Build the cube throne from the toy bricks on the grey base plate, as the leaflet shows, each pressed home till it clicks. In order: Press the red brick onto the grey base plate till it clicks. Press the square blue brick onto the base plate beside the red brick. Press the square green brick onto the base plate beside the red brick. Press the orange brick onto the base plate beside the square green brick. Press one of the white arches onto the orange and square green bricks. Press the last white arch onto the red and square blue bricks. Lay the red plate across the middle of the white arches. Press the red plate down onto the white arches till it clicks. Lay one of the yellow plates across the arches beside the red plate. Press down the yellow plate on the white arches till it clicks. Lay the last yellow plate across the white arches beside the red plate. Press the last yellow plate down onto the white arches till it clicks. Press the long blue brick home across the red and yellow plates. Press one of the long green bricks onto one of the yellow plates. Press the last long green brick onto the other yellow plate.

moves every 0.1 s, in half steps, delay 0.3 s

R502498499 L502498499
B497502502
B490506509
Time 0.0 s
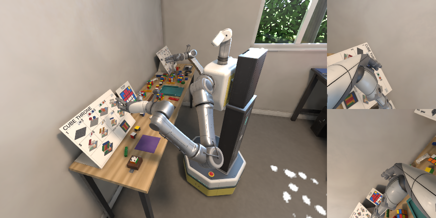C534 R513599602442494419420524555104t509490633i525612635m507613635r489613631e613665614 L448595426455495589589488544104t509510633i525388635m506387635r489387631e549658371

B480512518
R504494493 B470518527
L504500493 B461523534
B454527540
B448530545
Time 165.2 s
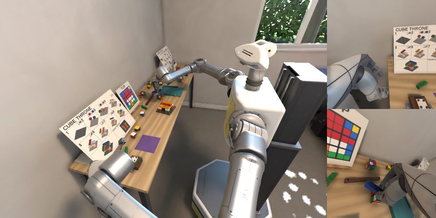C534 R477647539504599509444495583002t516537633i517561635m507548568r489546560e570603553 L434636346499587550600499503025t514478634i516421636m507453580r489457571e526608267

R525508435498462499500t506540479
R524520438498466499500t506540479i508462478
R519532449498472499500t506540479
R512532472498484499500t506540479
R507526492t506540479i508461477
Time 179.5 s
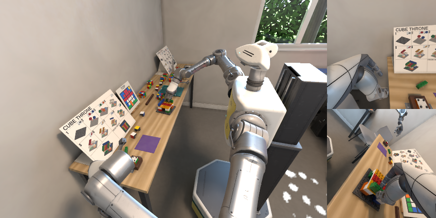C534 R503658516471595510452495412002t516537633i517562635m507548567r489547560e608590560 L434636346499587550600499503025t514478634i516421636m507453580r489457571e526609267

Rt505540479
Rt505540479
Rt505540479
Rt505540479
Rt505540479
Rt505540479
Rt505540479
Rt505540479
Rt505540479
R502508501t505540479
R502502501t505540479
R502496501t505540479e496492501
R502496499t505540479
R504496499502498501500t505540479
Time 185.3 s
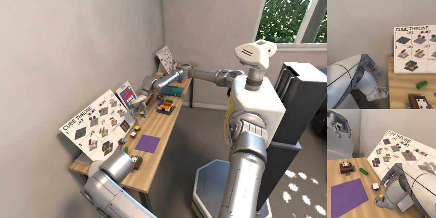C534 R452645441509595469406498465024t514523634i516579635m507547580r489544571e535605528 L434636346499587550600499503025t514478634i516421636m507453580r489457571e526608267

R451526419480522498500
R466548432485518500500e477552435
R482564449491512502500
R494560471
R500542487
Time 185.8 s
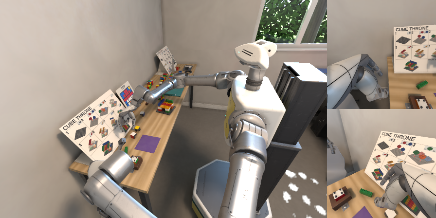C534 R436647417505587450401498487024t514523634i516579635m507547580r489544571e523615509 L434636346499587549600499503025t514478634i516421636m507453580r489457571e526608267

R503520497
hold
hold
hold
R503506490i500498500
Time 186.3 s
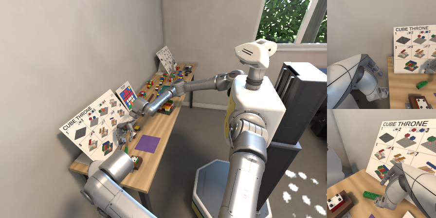C534 R433659409502585447400498492024t514523634i516579635m507547580r489544571e521624501 L434636346499587550600499503025t514478634i516421636m507453580r489457571e526608267

R504516478t501504501i500495500
R506534466
R504548464499500502500t501504500i500495500
R504546472t501505500i500495500
R503534488t501505500i500495500
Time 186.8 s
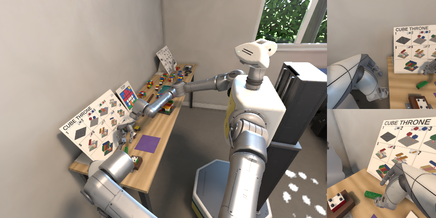C534 R433661406502585447400497492022t514523634i516577635m507547580r489544571e521626499 L434636346499587550600499503025t514478634i516421636m507453580r489457571e526608267

R502516499i500495500
Rt501504500i500495500
Rt501504500i501495500
Rt501505500i501495500
Rt501504500i501495500
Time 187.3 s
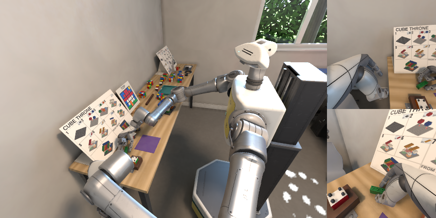C534 R434671401502585447400497492011t515531634i517569636m507547580r489544571e522633494 L434636346499587550600499503025t514478634i516421636m507453580r489457571e526608267

Rt500501500i500498500
Rt501516495i502484494m500500499r500500499
Rt504531486i506469484m500500497r500500497
Rt506542477i509460475m500500496
Rt505541478i508461476r500500497
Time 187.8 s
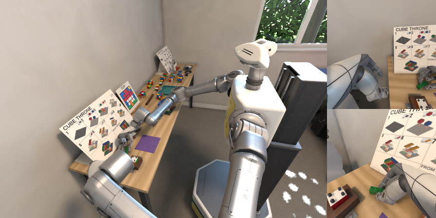C534 R434671401501585447400497492005t516535635i517564636m507547580r489544571e522633494 L434636346499587550600499503025t514478634i516421636m507453580r489457571e526608267

R502496501t505541478m500500497r500500497
R502486501t505540479i509460476m500500497r500500497
R502468501t505540479m500500497r500501497
R504440501t505540479m500500497r500501497e488460507
R503416503500498500500t505540479m500500497r500501497e485444510
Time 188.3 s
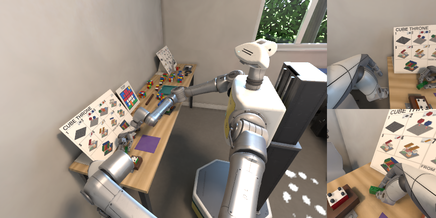C534 R434671401502585447400497492001t517538633i518562635m507547575r489544567e522633494 L434636346499587550600499503025t514478634i516421636m507453580r489457571e526608267

R510404515500496500500t505540479m500500497r500501497e489438522
R519404528500492500500t505540479m500500497e499438537
R533428558500484500500t505540479m500501497r500501499
R545456580500476500500t505540479r500501499
R554480593498474499500t505540479
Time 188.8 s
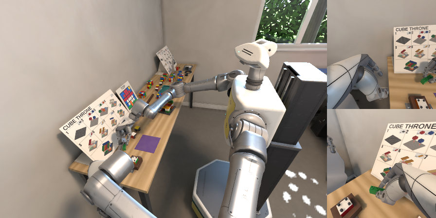C534 R434655402502585447400497491001t517538633i517562635m507547571r489545562e519623497 L434636346499587550600499503025t514478634i516421636m507453580r489457571e526608267

R555492595499472498500t505540479i509459475
R555500595501472498500t505540479
R555500595500472500500t505540479
R557502596501472498500t505540479
R557500596501472498500t505540479
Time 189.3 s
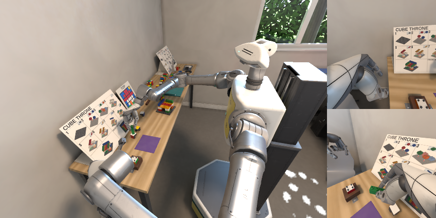C534 R446645422512585448404496472001t517538633i517562635m507548568r489546560e528614518 L434636346499587550600499503025t514478634i516421636m507453580r489457571e526608267

R556500594501472498500t505540479e550496550
R555500595501472498500t505540479e546498543
R555500595501470498500t505540479e545500538
R557500596500470500500t504540479e542504533
R557500596498472499500t504540479e543504531
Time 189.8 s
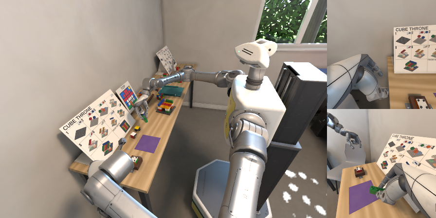C534 R461645446524585453414496450001t517538633i517562635m507548568r489546560e542612535 L434636346499587550600499503025t514478634i516421636m507453580r489457571e526608267

R557500596499472498500t504540479
R555500595501472498500t504540479
R555500595501472498500t504540479
R556504594501472498500t504540479
R554512593501472498500t504540479
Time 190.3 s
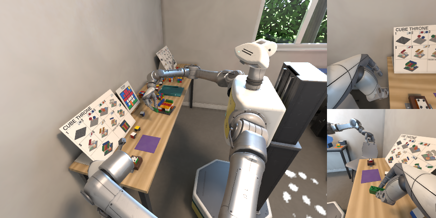C534 R476645471535585460429496430001t517538633i517562635m507548568r489546560e556613545 L434636346499587550600499503025t514478634i516421636m507453580r489457571e526608267

R546532578501478498500t504540479e520504510
R536550556501484498500t504540479
R520548531501490498500t504540479
R507534510t504540479
R501518502t504539479
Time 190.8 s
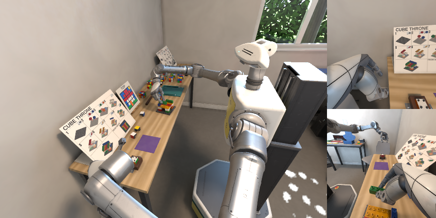C534 R490648495543585469447496415001t517538633i517562635m507548568r489546560e565613550 L434636346499587550600499503025t514478634i516421636m507453580r489457571e526608267

R502508501t504539479
Rt504540479
R502502501t504539480
Rt504539480
Rt504539480
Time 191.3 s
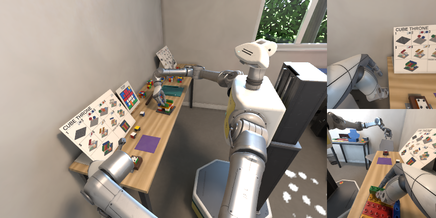C534 R492656499545584471451496413001t517538633i517562635m507548568r489546560e566616550 L434636346499587550600499503025t514478634i516421636m507453580r489457571e526608267

Rt504539480
Rt504539480
Rt504539480
Rt504539480
Rt504539480
R506502502t504539480
R508504502t504539480
R506504502t503539480
R502502501t503539480
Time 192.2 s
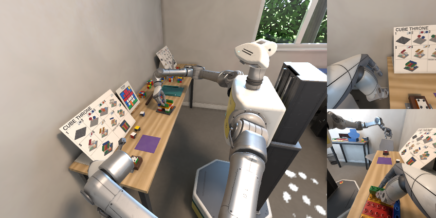C534 R492656499545585471451497413001t517538633i517562635m507548568r489546560e566616550 L434636346499587550600499503025t514478634i516421636m507453580r489457571e526608267

R502504501t503539480
R502506499t503539479
R502510499t503539479
R502510501t503539480
R502516501t503539480
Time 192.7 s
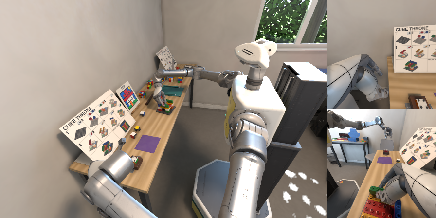C534 R493658499545585471451497413001t517538633i517562635m507548568r489546560e566617550 L434636346499587550600499503025t514478634i516421636m507453580r489457571e526608267

R502520501t503539480
R502520501t505540479i508460476
Rt505540479
R502512501t505540479
R504500499t505540479
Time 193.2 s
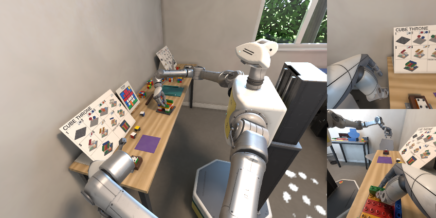C534 R493658499545585471450496413001t516538633i518562635m507548568r489546560e566618550 L434636346499587550600499503025t514478634i516421636m507453580r489457571e526608267

R504500499t505540479
Rt505540479
Rt505540479
Rt505540479
Rt504531486i506468484 Lt500501500i500498500
R502498501t501511497i502488496 Lt499505500i500495500
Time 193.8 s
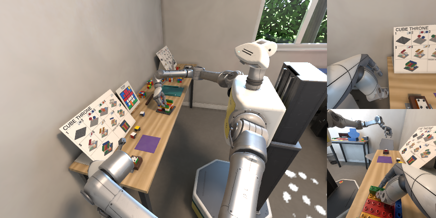C534 R493659499545585471450497413001t517538633i518562635m507548568r489546560e566618550 L434636346499587550600499503025t514478634i516421636m507453580r489457571e526608267

Rt500499500i500501500 Lt499508500i500492500
Lt498510500i500490500
R504496499i500501500 Lt498511500i500489500
R504482499t500500499 Li500492500
R504464501t500498499i500502499 Lt499505500
R505436506500502500500t499494500i499506499m500499503r500499503
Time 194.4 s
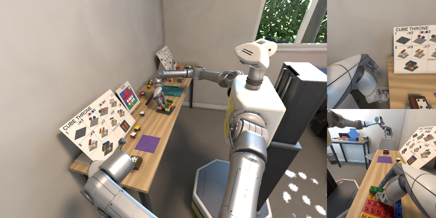C534 R493659499545585471451497413005t516535634i517565636m507548568r489546560e566618550 L434636346499587550600499503040t512487634i516410636m507453580r489457571e526608267

R513416514500508500500t499491501i499510500m500500505r500499506
R529412536499518498500t498490501i499511501m500497506r500499507e543448525
R546424555497528495500t498490500i499511500m499499507r500499506
R558446567498536493500t498490500i499511500m499500507r500499505
R560466572498538493500t498489500i500511500r500499503
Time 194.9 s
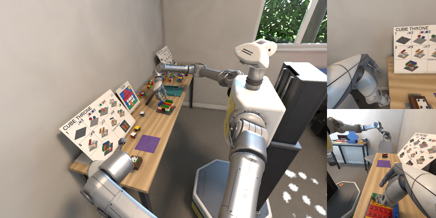C534 R495644501544585469447497415016t515528634i517573635m507548572r489545564e568612552 L434636346499587550600499503050t511494634i516405636m507453580r489457571e526608267

R560472574496538493500t498489500i500511500r500499502
R560476572495538494500t498489500i500511500m500500501
R558478567495536494500i500507500
R553478561495532494500e582448499
R539482545497524497500e557458496
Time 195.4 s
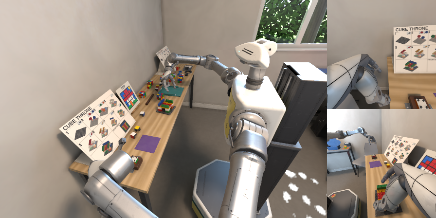C534 R509632518535581454422499437041t512512634i516591635m506547580r489543571e593600560 L434636346499587550600499503050t511494634i516405636m507453580r489457571e526608267

R525488528499516498500
R511496512
R505500504
hold
hold
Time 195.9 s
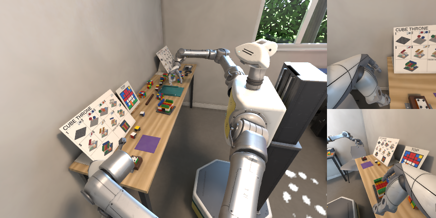C534 R519628530526579445410500457049t511506634i516596635m506547580r489543571e613589560 L434636346499587550600499503050t511494634i516405636m507453580r489457571e526608267

hold
hold
L502498499
hold
hold
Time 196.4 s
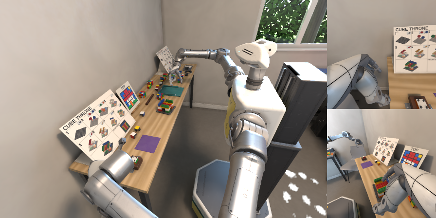C534 R519628530526579445410500457049t511506634i516596635m506547580r489543571e614588560 L434636346499587549600499503050t511494634i516405636m507453580r489457571e526608267

L502498499
hold
hold
hold
hold
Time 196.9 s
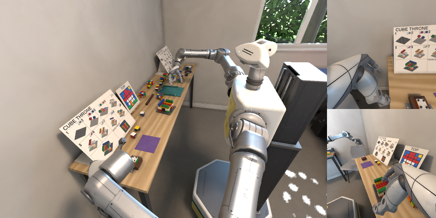C534 R519628530526579445410500457049t511506634i516596635m506547580r489543571e614588560 L434636346499587549600499503050t511494634i516405636m507453580r489457571e526608267

done
